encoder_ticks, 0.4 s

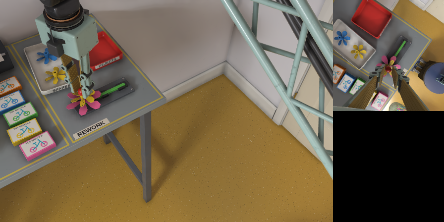R joints -10 49 95 0 36 -105, 850 137 86, 0 0 -100, -91 -41 0, 28. Torso joints 154. Camera 164 361 871, 48 -38 -79, -58 -81 3
1940,2601,3131,2046,2459,856,28,154

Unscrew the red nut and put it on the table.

1940,2601,3131,2047,2460,1287,28,154
